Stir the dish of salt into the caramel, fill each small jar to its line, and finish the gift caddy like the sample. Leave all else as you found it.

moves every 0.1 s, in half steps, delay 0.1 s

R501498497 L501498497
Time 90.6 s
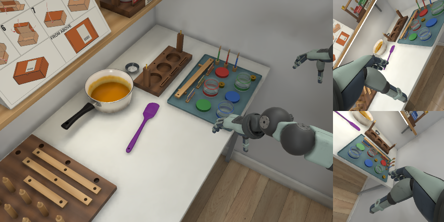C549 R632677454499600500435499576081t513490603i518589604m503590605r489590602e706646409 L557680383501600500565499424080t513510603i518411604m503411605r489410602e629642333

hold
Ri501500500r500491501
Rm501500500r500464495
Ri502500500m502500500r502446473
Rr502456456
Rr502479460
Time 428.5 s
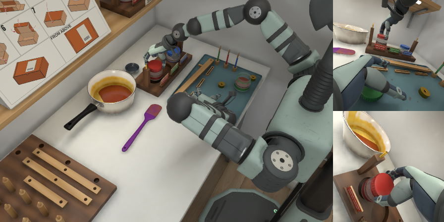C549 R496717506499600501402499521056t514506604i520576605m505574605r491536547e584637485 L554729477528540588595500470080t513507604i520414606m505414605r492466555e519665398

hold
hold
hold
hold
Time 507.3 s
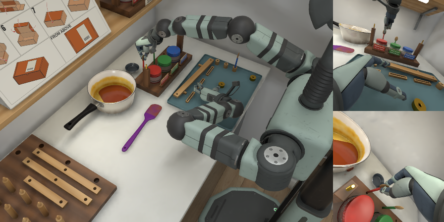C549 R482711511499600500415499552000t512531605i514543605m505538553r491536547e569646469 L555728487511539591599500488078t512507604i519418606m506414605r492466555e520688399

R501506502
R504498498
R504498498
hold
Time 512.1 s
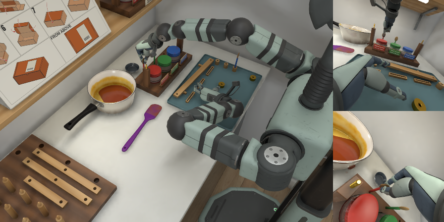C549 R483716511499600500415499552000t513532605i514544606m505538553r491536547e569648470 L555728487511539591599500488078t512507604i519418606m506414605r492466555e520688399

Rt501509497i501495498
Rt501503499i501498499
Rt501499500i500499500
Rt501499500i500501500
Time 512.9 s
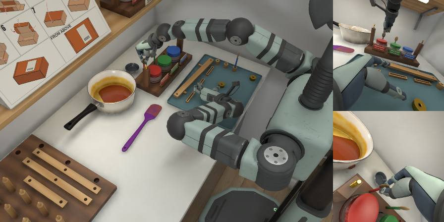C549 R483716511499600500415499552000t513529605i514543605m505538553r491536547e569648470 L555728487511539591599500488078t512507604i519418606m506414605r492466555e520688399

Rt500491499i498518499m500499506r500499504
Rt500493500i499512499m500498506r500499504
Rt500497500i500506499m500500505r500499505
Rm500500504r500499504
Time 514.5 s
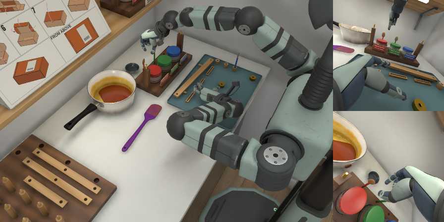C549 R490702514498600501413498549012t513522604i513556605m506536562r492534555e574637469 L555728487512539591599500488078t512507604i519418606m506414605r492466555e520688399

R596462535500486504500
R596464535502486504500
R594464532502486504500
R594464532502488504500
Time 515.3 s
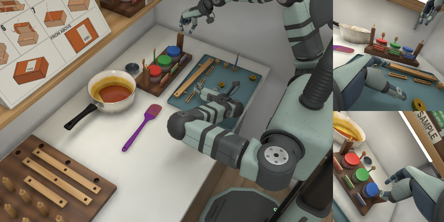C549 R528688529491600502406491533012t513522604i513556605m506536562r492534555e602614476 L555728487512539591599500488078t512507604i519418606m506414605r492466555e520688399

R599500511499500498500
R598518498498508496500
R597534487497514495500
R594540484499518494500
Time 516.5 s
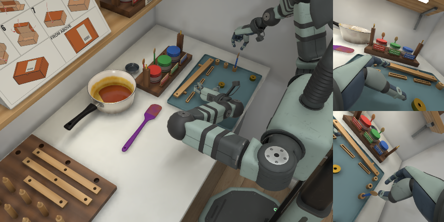C549 R587705527499600501416499554012t513522604i513556605m506536562r492534555e610608470 L555728488511539591599500488078t512507604i519418606m506414605r492466555e520688399

hold
hold
hold
hold
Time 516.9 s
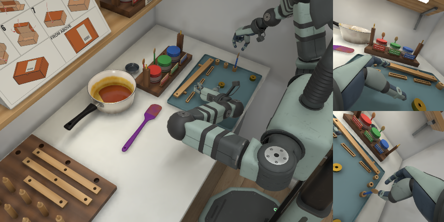C549 R588706527500600500416500555012t513522604i513556605m506536562r492534555e610609471 L555728487512539591599500488078t512507604i519418606m506414605r492466555e520688399

R501496497
hold
hold
hold
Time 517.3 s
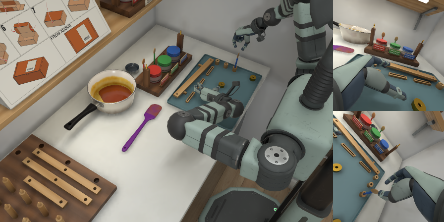C549 R588706527500600500416501554012t513522604i513556605m506536562r492534555e610609470 L555728487511539591599500488078t512507604i519418606m506414605r492466555e520688399

R506526494501502502500
R510552493
R508552494
R503536496
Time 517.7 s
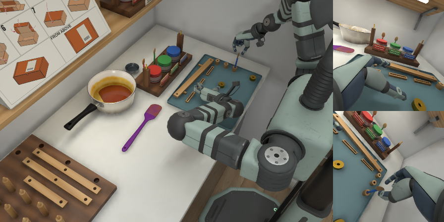C549 R589713526500600500417500555012t513522604i513556605m506536562r492534555e609610475 L555728487511539591599500488078t512507604i519418606m506414605r492466555e520688399

R500516496
hold
hold
hold
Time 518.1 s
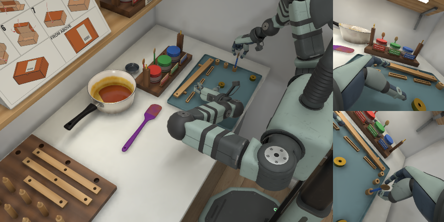C549 R589716526500600500417500555012t513522604i513556605m506536562r492534555e609613479 L555728487512539591599500488078t512507604i519418606m506414605r492466555e520688399

Rt500502500
Rt500505500i500496500
hold
Rt500505500i500496500
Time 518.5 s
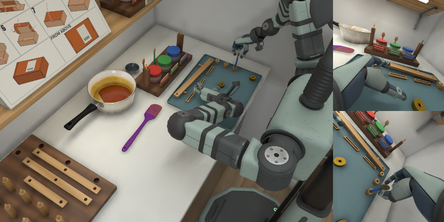C549 R589716526500600500417500555008t513525605i513555605m506536562r492534555e609613479 L555728488511539591599500488078t512507604i519418606m506414605r492466555e520688399

Rt499505500i500496500
Rt500504500i501496500
Rt500504500i501496500
Rt500505500i500496500
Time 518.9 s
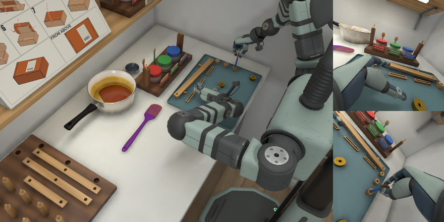C549 R589716526500600500417500555001t513530605i513550605m506536562r492534555e609613479 L555728487511539591599500488078t512507604i519418606m506414605r492466555e520688399

Ri500496500
Rt500505500i500496500
Rt500502499i500498499
Rt501506497i501494497m500500499r500500499
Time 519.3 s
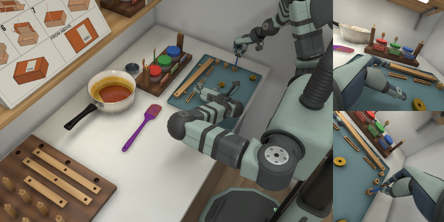C549 R589716526500600500417500555000t513533605i513547606m506536562r492534555e609613479 L555728487511539591599500488078t512507604i519418606m506414605r492466555e520688399

Rt501507497i501493497m500500497r500500497
Rt501508497i501492497
R501496497i501493498m500500497
R501482497m500500497r500500498
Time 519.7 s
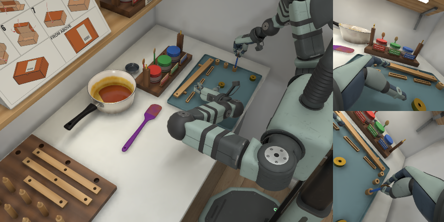C549 R589716526500600500417500555000t513534604i514546605m506537559r492534553e609613479 L555728487511539591599500488078t512507604i519418606m506414605r492466555e520688399

R499464498r500500498
R483446502t501508497m500500497r500500498
R461438507i501492497r500500498
R429444515m500500498r500500498
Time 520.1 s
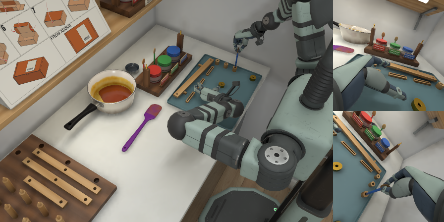C549 R586708527500600500417500555000t513534604i514546605m506537556r492534551e609610473 L555728487511539591599500488078t512507604i519418606m506414605r492466555e520688399

R406458523m500500498r500501498
R396464526500498500500
R396466526
R398464525501498502500m500501499r500501498
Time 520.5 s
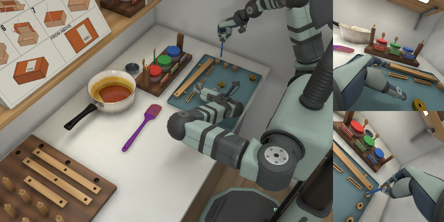C549 R566699532500600499416500554000t513534604i514546605m506537554r492535549e602611467 L555728488511539591599500488078t512507604i519418606m506414605r492466555e520688399

R397464523
R397464523503498501500
R398464525
R396464526500498500500
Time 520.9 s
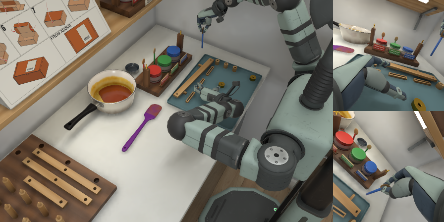C549 R547692537500600500415500553000t513534604i514546605m506538553r492536547e596615469 L555728487511539591599500488078t512507604i519418606m506414605r492466555e520688399

R396466526
R396484526
R398504525
R406536523501498502500
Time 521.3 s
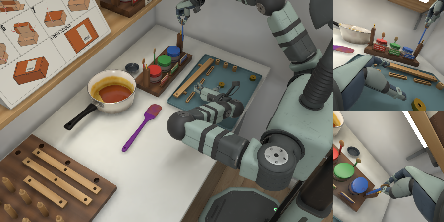C549 R521687543501600499415501553000t513534604i514546605m506538553r492536547e590624478 L555728487511539591599500488078t512507604i519418606m506414605r492466555e520688399

R415560520
R431570516
R449568511
R472554503
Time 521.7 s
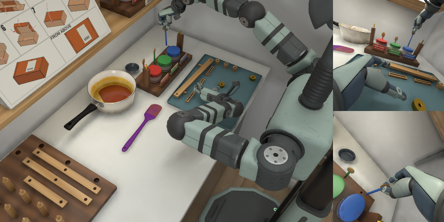C549 R504700548501600499414501552000t513534604i514546605m506538553r492536547e582643490 L555728488511539591599500488078t512507604i519418606m506414605r492466555e520688399

R492536498
R502514495
hold
hold
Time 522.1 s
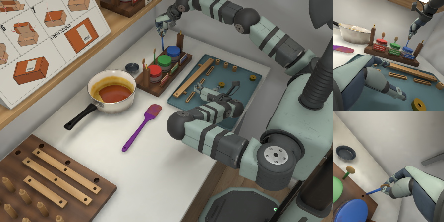C549 R502707549500600499414500552000t513534604i514546605m506538553r492536547e579652492 L555728487511539591599500488078t512507604i519418606m506414605r492466555e520688399

hold
hold
hold
R503498494
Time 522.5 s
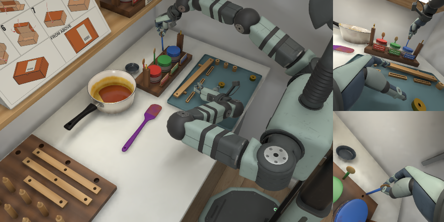C549 R502707549500600499414500552000t513534604i514546605m506538553r492536547e579652492 L555728488511539591599500488078t512507604i519418606m506414605r492466555e520688399

R505498493
hold
hold
hold
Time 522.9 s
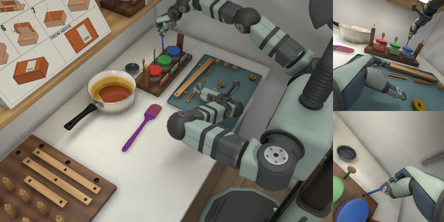C549 R502707548500600499414500552000t513534604i514546605m506538553r492536547e579651491 L555728487511539591599500488078t512507604i519418606m506414605r492466555e520688399

R505504493
R507510492
R507508492
hold
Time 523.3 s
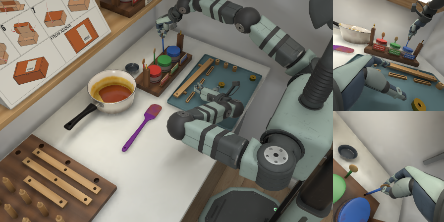C549 R503709548500600499414500552000t513534604i514546605m506538553r492536547e579650491 L555728487511539591599500488078t512507604i519418606m506414605r492466555e520688399

hold
hold
R503500496
R504504495
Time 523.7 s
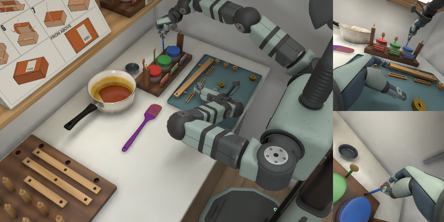C549 R503709548500600499414500552000t513534604i514546605m506538553r492536547e579649490 L555728487511539591599500488078t512507604i519418606m506414605r492466555e520688399

R504506495
hold
R502502495
R501502497
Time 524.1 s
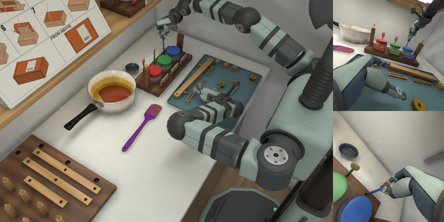C549 R503710548500600499414500552000t513534604i514546605m506538553r492536547e579650490 L555728487511539591599500488078t512507604i519418606m506414605r492466555e520688399

R501502497
hold
R503500496
R503502496
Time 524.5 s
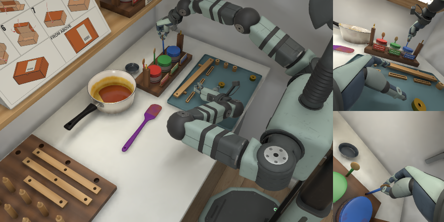C549 R503711548500600499414500552000t513534604i514546605m506538553r492536547e579650490 L555728488511539591599500488078t512507604i519418606m506414605r492466555e520688399

R503504496
R503504496
R503504496t502508498m500500499r500501500
hold
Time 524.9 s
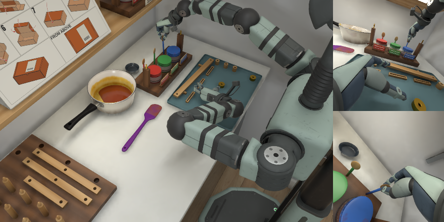C549 R503712548500600499414500552000t513534604i514546605m506538553r492536547e579651491 L555728487511539591599500488078t512507604i519418606m506414605r492466555e520688399

hold
hold
hold
R502500495
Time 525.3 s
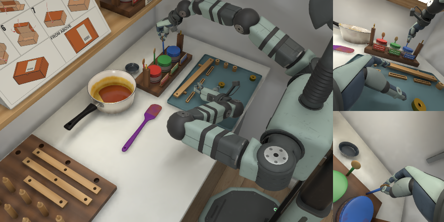C549 R503712548500600499414500552000t513534604i514546605m506538552r492537547e579651491 L555728487511539591599500488078t512507604i519418606m506414605r492466555e520688399

R503504496
R504508495
R506510494
R505508493
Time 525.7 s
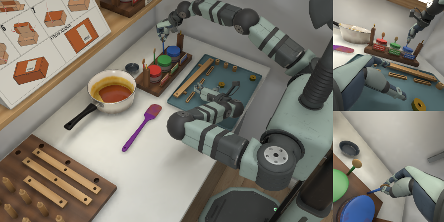C549 R503714548500600499414500552000t513534604i514546605m506538552r492537547e578651491 L555728487511539591599500488078t512507604i519418606m506414605r492466555e520688399

R505506493
R503504494
hold
hold
